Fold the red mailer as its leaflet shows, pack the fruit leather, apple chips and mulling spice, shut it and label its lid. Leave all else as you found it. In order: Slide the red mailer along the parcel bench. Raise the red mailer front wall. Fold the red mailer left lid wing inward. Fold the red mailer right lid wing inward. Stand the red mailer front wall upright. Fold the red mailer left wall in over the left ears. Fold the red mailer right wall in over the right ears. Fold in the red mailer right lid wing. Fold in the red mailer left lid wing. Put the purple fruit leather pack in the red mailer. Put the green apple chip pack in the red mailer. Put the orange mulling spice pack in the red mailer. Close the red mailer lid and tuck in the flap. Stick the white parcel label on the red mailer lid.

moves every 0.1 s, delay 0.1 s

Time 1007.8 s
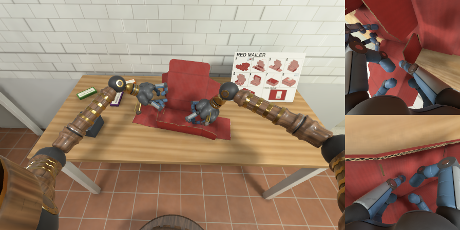C549 R534674393457590511463471588014t500501678i534500632m500534632r466500632e634607309 L491658419578558522444581484012t500497677i534500632m500466632r465500632e385637315

L502510491
Rt500481508 L504505495t500506503
L508497499t500508504
L510488502t500510505
L507479504t500508504e498487514
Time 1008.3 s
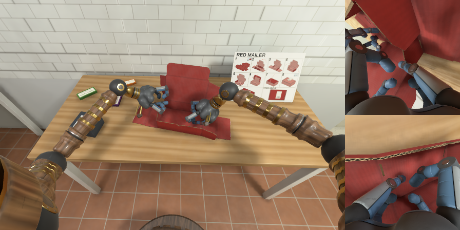C549 R534674393457590511463471588014t500501678i534500632m500534632r466500632e634607309 L493658417578558522444581484014t500499678i534500632m500466632r465500632e386640312

L503477504t500502501
L500485502t500498499
Rt500482508 Lt500496499
Lt500497499
hold
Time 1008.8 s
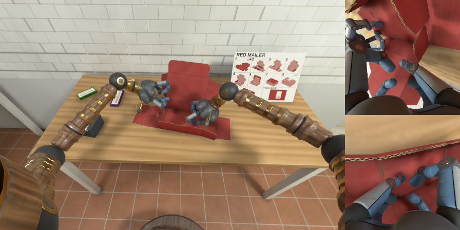C549 R534674393457590511463471588015t500500678i534500632m500534632r466500632e634607309 L494651418578558522444581484017t500502680i534500632m500466632r465500632e385636317

hold
L481500488498492505500
Rt500483508 L461501477496485510500
L454501476495484510500
L457504481495486509500e479498476
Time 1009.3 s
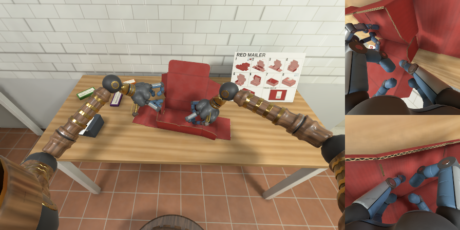C549 R534674393457590511463471588014t500500678i534500632m500534632r466500632e634607309 L482652412569566531440575473015t500500679i534500632m500466632r465500632e380637310

L460507487496490507500e482497479
Rt500482508 L461508492498494505500e485498481
L460510499499497502500e488500482
L459514504500499500500e491501483
L460517506
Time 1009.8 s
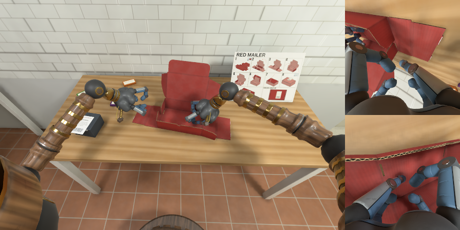C549 R534674393457590511463471588014t500501678i534500632m500534632r466500632e634607309 L459657409558572537439569461015t500500679i534500632m500466632r465500632e370637296

L461519507501500500500
L469519507
L478519506500500500500
L488518505
L495516505
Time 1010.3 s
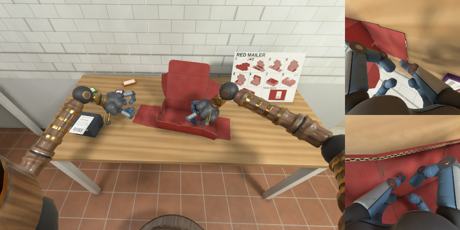C549 R534674393457590511463471588014t500501678i534500632m500534632r466500632e635607309 L442667413559571538440570462015t500500679i534500632m500466632r465500632e369639289

L500514506499500502500e502498507
L502512506e501497508
L502507503
hold
hold
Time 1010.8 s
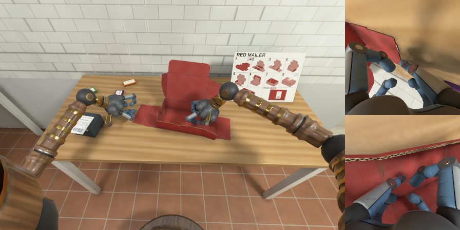C549 R534674393457590511463471588014t500501678i534500632m500534632r466500632e634607309 L442674415558572537439569461015t500500679i534500632m500466632r465500632e370640291

hold
hold
hold
L500499500
Rt500482508 L501498500
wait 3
L501503501
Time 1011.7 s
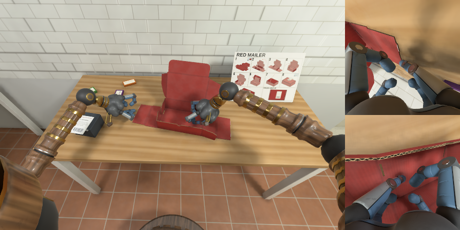C549 R534674393457590511463471588014t500501678i534500632m500534632r466500632e634607309 L442673415558573537439569461015t500500679i534500632m500466632r465500632e370640291

L503507502501500500500
L506507501502500499500
L507505499502500498500
L507502498502500497500
L508500497501500497500
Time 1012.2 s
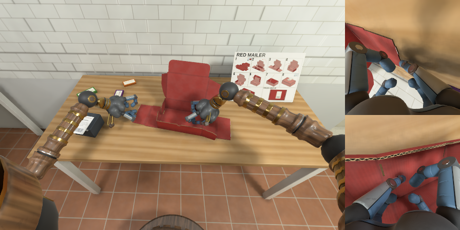C549 R534674393457590511463471588014t500501678i534500632m500534632r466500632e634607309 L443676416559571539440571463014t500499678i534500632m500466632r465500632e372642290

L508497498
Rt500482508 L507494498t500501500
L506492498500501499500
L504490498
L501493499499500500500t500496498
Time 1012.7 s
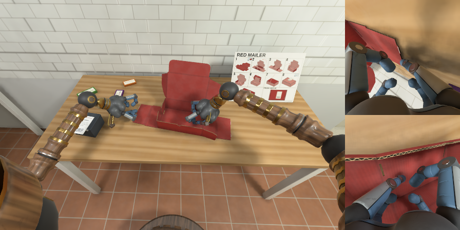C549 R534674393457590511463471588015t500500678i534500632m500534632r466500632e635607309 L444674416561569540442573463018t500504680i534500632m500466632r465500632e373643289

L498498500498500501500
L498507500498501503500t500497498
L500514500497500505500t500499499e498494508
L503511499t500500501e499495507
L504503499t500501501
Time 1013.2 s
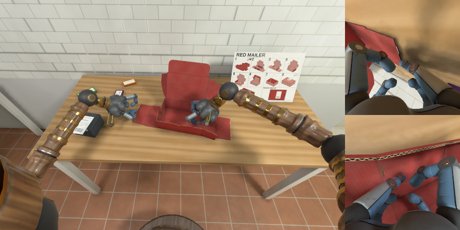C549 R534674393457590511463471588014t500500678i534500632m500534632r466500632e634607309 L444676416558573537439569461014t500499678i534500632m500466632r465500632e372641291

L506500498
L508499497t500502501
L508495494503501495500t500504502
L507490491506501490500
L507484492506501490500
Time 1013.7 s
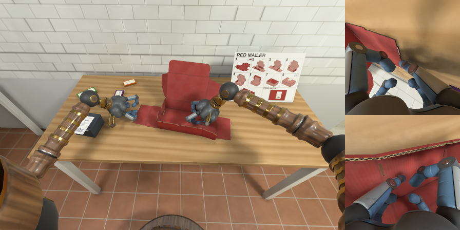C549 R534674393457590511463471588015t500500679i534500632m500534632r466500632e635607309 L445676415559571539440570462016t500501679i534500632m500466632r465500632e372642289

L510478495505501492500
Rt500483507 L515474496503504495500t500496498
L519471497501506497500t500496498
Rt500484507 L521467497500508499500t500497498e491484521
Rt500485507 L523465496499509499500e490480525
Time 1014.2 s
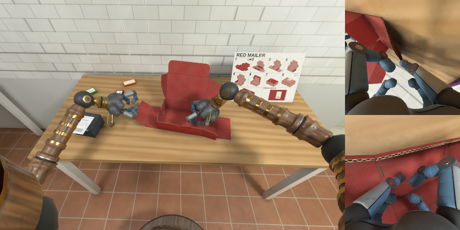C549 R534674393457590511463471588015t500500679i534500632m500534632r466500632e635607309 L448665413567561542447579469016t500501679i534500632m500466632r465500632e373644287

Rt500486507 L526467495500510499500e494482526
L530470494500510499500e498484526
Rt500486507 L534474493500509499500e502486526
Rt500487507 L534479493500509500500t500501501
Rt500486507 L522489496500506500500
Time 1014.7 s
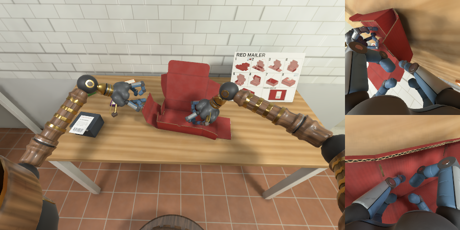C549 R534674393457590511463472588015t500500678i534500632m500534632r466500632e634607309 L464646410574561528443579479013t500499678i534500632m500466632r465500632e370635300

L507496499
hold
L500500499t500501500
hold
hold
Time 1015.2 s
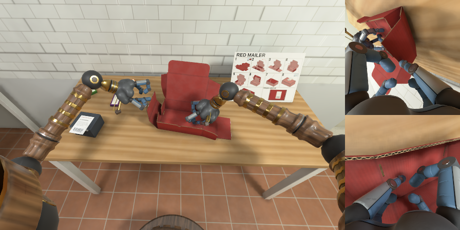C549 R534674393457590511463472588014t500501679i534500632m500534632r466500632e635607309 L469643409576561524442579482015t500500679i534500632m500466632r465500632e371633304

L518497496500503499500
Rt500485507 L535494493500506499500
L541496491501505499500e511500516
L537501492e511503510
Rt500483507 L532508495500501499500t500500501e513507508
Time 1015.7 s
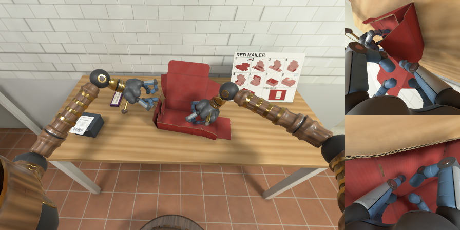C549 R534674393457590511463472588014t500501679i534500632m500534632r466500632e634607309 L481642406578560520442580485015t500500678i534500632m500466632r465500632e374633308

L527514499e514509507
L521516503500499498500e514511503
Rt500484507 L517516505501497497500t500502501e514513498
Rt500485507 L512517505501497496500t500499500e512514495
R498507499t500486507 L508517505500497496500
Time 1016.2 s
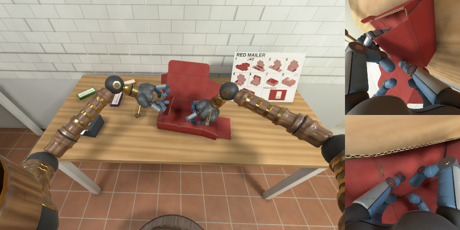C549 R534674393457590511463471588015t500500678i534500632m500534632r466500632e634607309 L493648406579558520444582485013t500498678i534500632m500466632r465500632e381638310

R498502500t500487507 L503516504500497497500t500499499
R498494499500501500500 L500513503501497498500t500501500
R499485498500501501500t500487506 L499508501t500502500
R499477497500501502500t500492503e503491502 L499502499t500506503
R493472498499502502500t500505498e501488505 Lt500509505
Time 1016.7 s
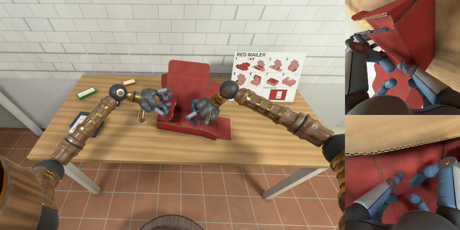C549 R533671393457590511464471589026t500489684i534500632m500534632r466500632e635606308 L496656408581553524450585483007t500492674i534500632m500466632r465500632e385644305

R486471498499502503500t500512495e496491508 Lt500512506
R478474498499503503500t500512495e493493510 Lt500512506
R473478499500503504500t500507496 Lt500512506
R469483501501502507500t500501499 Lt500509505
R468487503502500509500t500500499
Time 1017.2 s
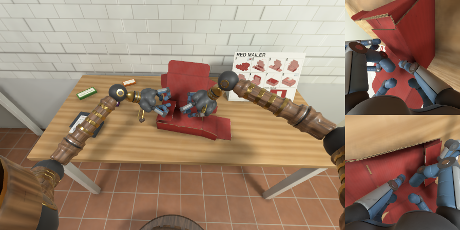C549 R524657392453587513470470591016t500499680i534500632m500534632r466500632e633601312 L496655408581553525450585483013t500499677i534500632m500466632r465500632e384644305

R467490505503499512500e487516503 Lt500508504
R466492505504499514500t500501499 Lt500508504
R471494505504499512500t500501500
R478497504503500510500
R485504503502501508500 Lt500508504
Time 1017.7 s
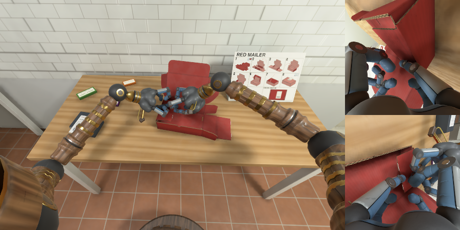C549 R506651395436575516476460589015t500500679i534500632m500534632r466500632e627610313 L496655408581553525449585483015t500500679i534500632m500466632r465500632e384643305

R491510502500501505500
R495512501
R497512500
R498507499500499500500e497501501
Lt500506503
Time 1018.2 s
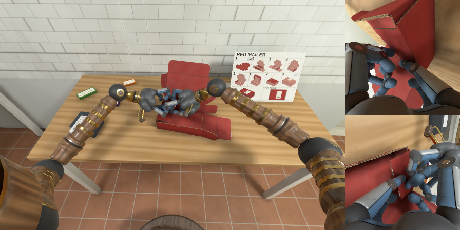C549 R500655397431570517479458589015t500500679i534500632m500534632r466500632e623617312 L496655408581553525449585483016t500501679i534500632m500466632r465500632e384643305

R501500499 Lt500505503
Rt500498501 Lt500504502
hold
Lt500502501
L496497499
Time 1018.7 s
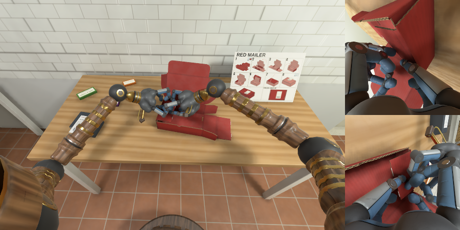C549 R500657397430570516479458588014t500501678i534500632m500534632r466500632e623616312 L496656408581553525449585483017t500502680i534500632m500466632r465500632e385644305

R500500498t500498501 L487491501t500502501
R501500497 L476491503500504500500t500499499
R501499497t500497501 L468500503501512500500t500496498
R501500497500499500500 L465508503501518499500t500496498
L469513500501519498500e496485517
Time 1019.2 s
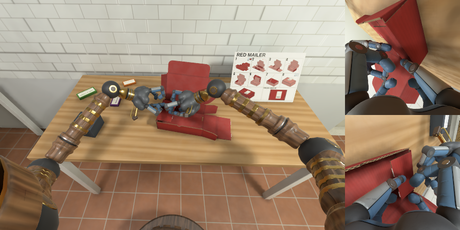C549 R500657396430570516479458588014t500501678i534500632m500534632r466500632e623617312 L486654409583553518448585488018t500503680i534500632m500466632r465500632e381641306

R501500498t500496502 L479516495501515499500
Rt500497502 L489521490500507501500
R500500498501499499500 L497524487500501502500
R497501499501498497500 L499524487500499503500
R495504500501497496500t500497502 L502519489500499503500e501505493
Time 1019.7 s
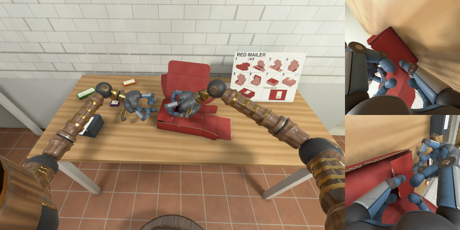C549 R500657396431570516477458588014t500501678i534500632m500534632r466500632e623616311 L476665406585552502448585500015t500501679i534500632m500466632r465500632e381640306

R496508500502497495500t500496502 L506512491499499502500
R498512500503497495500 L509506491499499502500
R499515499503496497500 L510503492500499502500
R500513499502497499500 L508501494
R501506499501499499500
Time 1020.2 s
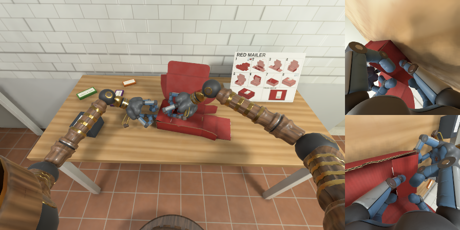C549 R499662396435575514469457584015t500500679i534500632m500534632r466500632e621615315 L479672401583556503444583498015t500501679i534500632m500466632r465500632e381643302

hold
hold
Lt500499499
hold
hold
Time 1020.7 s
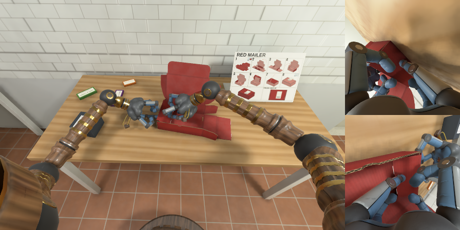C549 R499664396436575514467456584016t500499679i534500632m500534632r466500632e620615315 L480672400583556503444583498015t500501679i534500632m500466632r465500632e382643302

Rt500499501 L502499498
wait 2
R500500499
hold
R500501499t500499500 Lt500498499
R498508499502499501500e498504499
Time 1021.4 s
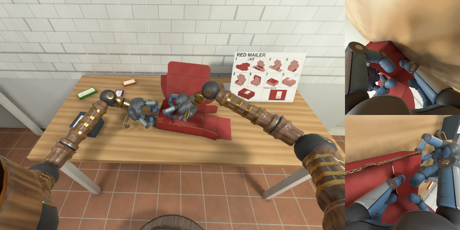C549 R499664396436575514467456584016t500499679i534500632m500534632r466500632e620615315 L480672400583556503444583498016t500501679i534500632m500466632r465500632e382643302

R496515500503498502500t500499500
R495516501503498503500t500499501
R494513501503498504500 Lt500498499
R492509501503498504500 L502500499
R492506501502499503500 L504502498
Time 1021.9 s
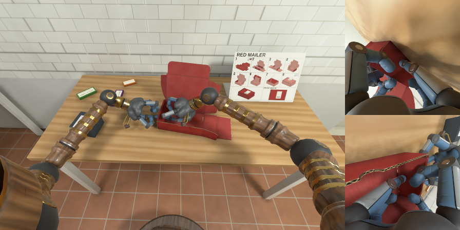C549 R496670397432571515467451580014t500501678i534500632m500534632r466500632e619620313 L480672400583556503444583498015t500500679i534500632m500466632r465500632e382643302

R491503501501500502500 L506501498
R490500501t500498501 L507499498
R486500501t500498501 L509499497500500500500
R483501501t500498501 L510501496
R483502501t500499500e489499508
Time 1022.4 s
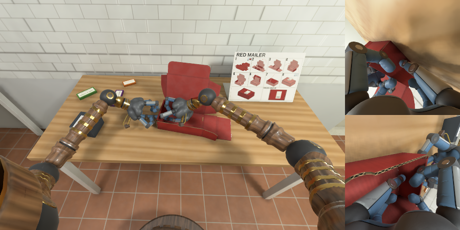C549 R493671398430570516467449580016t500499679i534500632m500534632r466500632e616622313 L480672401582557504443582498015t500500679i534500632m500466632r465500632e381643302

R486502500 L511501496
hold
R493501499 L510501496
R493503499t500501500 L510503496
R493504499 L510504496
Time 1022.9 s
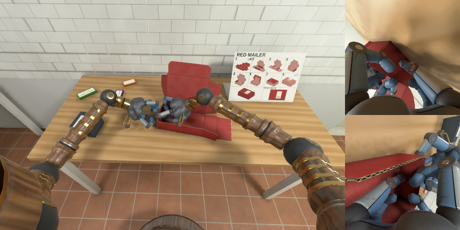C549 R490671399430570516467449580017t500498679i534500632m500534632r466500632e614621315 L480672401582557504443582498015t500500679i534500632m500466632r465500632e382643302

R493506499 L510505496
R493507499t500501499 L510506496
R496506498 L507504497t500502501
R500505498 L503501498
R501504498 L499496499t500505503
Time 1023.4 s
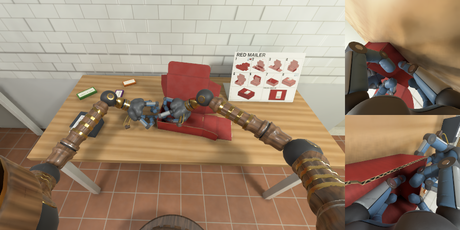C549 R490672399430569516467449580015t500501678i534500632m500535632r466500632e614623314 L480673401583556504444583498011t500496676i534500632m500466632r465500632e382644302

R501501498 L495488500500501500500e494491507
R501499498m500499501 L494476501500504502500t500503502
L497468501500508504500t500500499
L500465501500510506500t500499499
L503468500500509507500e494467532
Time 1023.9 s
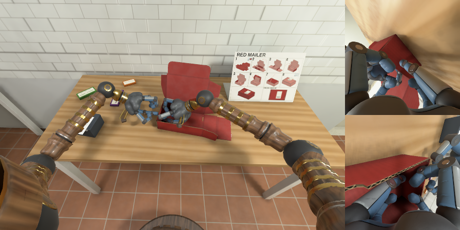C549 R491673398430570516467449580014t500500678i534500632m500534632r466500632e614623313 L478662401580560497441580503016t500501679i534500632m500466632r465500632e379637307

L510476498500506508500
Rm500501499 L517485495501504508500
L521491495501503507500
L521495495501502505500
L515505496500502502500
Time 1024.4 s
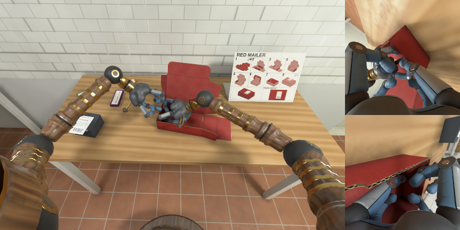C549 R491673398430570516467449580015t500500678i534500632m500534632r466500632e614623313 L485653400570570490430571509015t500500679i534500632m500466632r465500632e378624321

L507514498500502500500
R499500499 L503515499500502499500e505505501
R498500499 L501511499500502499500
L500510499500501499500t500504502
R500500499m500500501 L502511499
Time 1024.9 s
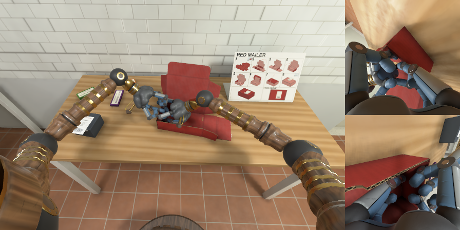C549 R490673398430569516468449580015t500500678i534500632m500535631r466500632e614623314 L487659399570570487431571512007t500492674i534500632m500466632r465500632e380625323

R505502498 L502511498501497501500t500510506
R510504497 L503511498501495502500
R510506498499500499500 L503510497500496503500t500515510
R507507499498500498500r499500501 L503509497500497502500t500519512
R505507499 L503508497500498501500t500522514
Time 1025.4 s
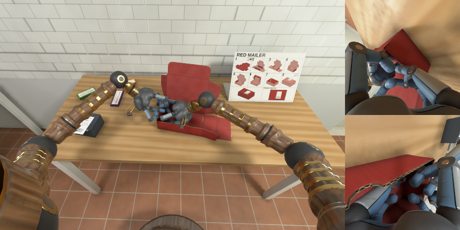C549 R493675398430570515467450580015t500500678i534500632m500535632r468502630e615624312 L487661400569572492428569509000t500484668i534500632m500466632r465500632e380627321

R504507499t500499501 Lt500524515
Rr496497504 L503504497499499501500t500527516
R503506500t500497502 L502499497t500530517
R503506500498501501500t500495503r495496505 L502493497t500531516
Rr494495505 L501487498500499500500t500533515e497493503
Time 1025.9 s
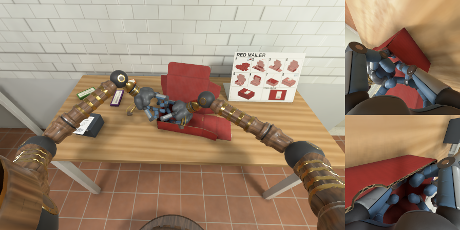C549 R494676398432571515466450580012t500503677i534500632m500535632r469503629e615624313 L488660400568573493427568508005t500490673i534500632m500466632r465500632e379626321

Rt500494503 L497480499500498501500t500526511e494488504
Rt500493504r493494505 L493477500t500521508e494488504
Rt500492504r492494506 L495484500t500512504e496493503
Rr492494506 L498493500t500509502
Rt500492504r491494506 Lt500484494
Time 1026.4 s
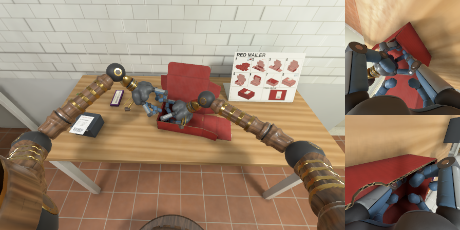C549 R494675398432572516466450580012t500503677i534500632m500535632r469501630e616623313 L487650399567574495427568506038t500523688i534500632m500466632r465500632e377622323

Rt500492504r491494507
R502506498t500491504r490494507 Lt500482493
R502501498498500501500e499498502 Lt500488495
R502494498498500500500t500492504
R502485499r492496505
